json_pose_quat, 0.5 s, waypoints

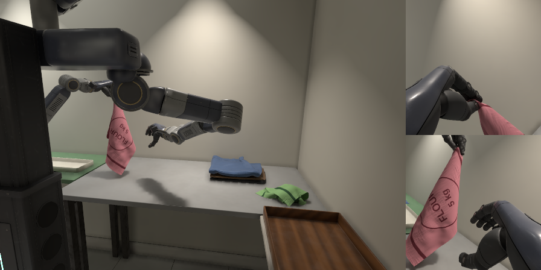R 492 -95 1003, 31 67 -68, 64 38 67, 59, tips 15 10 124, 21 84 125, 4 83 125, -13 84 122, -28 86 109. L 565 103 1201, 64 -30 -71, -64 30 -71, 0, tips 14 -42 124, 22 -49 125, 6 -48 126, -13 -47 122, -28 -49 109. Base. Camera -549 -515 1259, 97 14 -21, 15 -99 2
{"right": {"position": [0.492, -0.095, 1.003], "rotation": [0.002, -0.388, -0.830, -0.402], "gripper": 0.059, "thumb": [0.015, 0.010, 0.124], "index": [0.021, 0.084, 0.125], "middle": [0.004, 0.083, 0.125], "ring": [-0.013, 0.084, 0.122], "little": [-0.028, 0.086, 0.109]}, "left": {"position": [0.565, 0.103, 1.201], "rotation": [0.208, -0.496, 0.779, -0.323], "gripper": 0.000, "thumb": [0.014, -0.042, 0.124], "index": [0.022, -0.049, 0.125], "middle": [0.006, -0.048, 0.126], "ring": [-0.013, -0.047, 0.122], "little": [-0.028, -0.049, 0.109]}, "base": [0.000, 0.000, 0.000]}

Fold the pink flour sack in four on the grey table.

{"right": {"middle": [0.004, 0.084, 0.125]}, "left": {"position": [0.565, 0.103, 1.202], "rotation": [0.207, -0.497, 0.779, -0.322], "thumb": [0.020, -0.078, 0.103], "index": [0.018, -0.027, 0.114], "middle": [0.005, -0.037, 0.119]}}
